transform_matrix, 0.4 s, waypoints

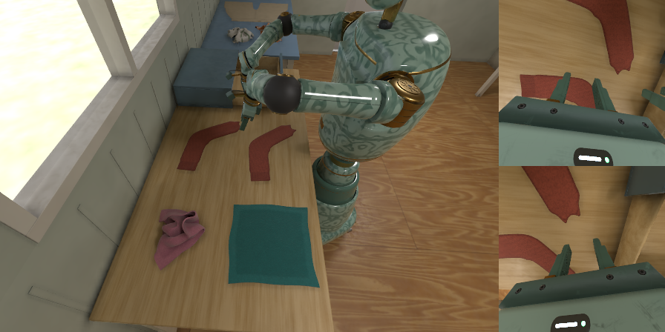R 476 -164 119, 2 1 -100, 26 -97 0, 42. L 480 31 154, 26 -4 -96, -3 -100 4, 42. Base. Camera 419 797 813, 3 -63 -77, -100 -6 2
right matrix: 0.966 0.259 0.019 0.476 0.259 -0.966 0.008 -0.164 0.021 -0.003 -1.000 0.119; gripper: 0.042
left matrix: 0.965 -0.028 0.261 0.480 -0.017 -0.999 -0.045 0.031 0.262 0.039 -0.964 0.154; gripper: 0.042
base: 0.000 0.000 0.000

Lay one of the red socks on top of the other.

right matrix: 0.630 0.775 0.040 0.491 0.775 -0.631 0.021 -0.151 0.041 0.018 -0.999 0.108
left matrix: 0.907 -0.045 0.419 0.562 -0.017 -0.997 -0.070 0.077 0.421 0.056 -0.905 0.132
